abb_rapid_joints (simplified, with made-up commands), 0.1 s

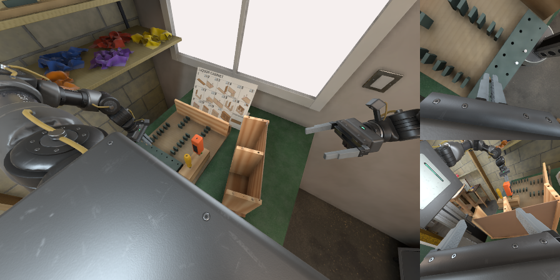R joints 86 31 -85 75 -71 64 38, 501 -105 396, -54 77 -34, 84 47 -27, 110. L joints 70 92 -115 101 -37 9 30, 282 567 106, 13 -28 -95, -91 -41 0, 6. Torso joints 875. Base. Head 34 55. Camera 109 40 760, 47 32 -82, 56 -83 0
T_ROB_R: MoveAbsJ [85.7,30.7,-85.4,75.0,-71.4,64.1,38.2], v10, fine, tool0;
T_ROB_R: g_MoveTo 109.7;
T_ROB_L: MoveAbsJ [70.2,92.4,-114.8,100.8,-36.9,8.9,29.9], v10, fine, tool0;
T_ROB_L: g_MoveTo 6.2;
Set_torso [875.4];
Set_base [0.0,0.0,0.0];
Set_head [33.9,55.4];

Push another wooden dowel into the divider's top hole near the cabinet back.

T_ROB_R: MoveAbsJ [85.7,30.7,-85.5,74.9,-71.4,64.2,38.1], v10, fine, tool0;
T_ROB_L: MoveAbsJ [73.9,93.0,-108.7,105.3,-46.0,9.2,33.9], v300, fine, tool0;
T_ROB_L: g_MoveTo 0.0;
Set_base [0.1,0.0,0.0];
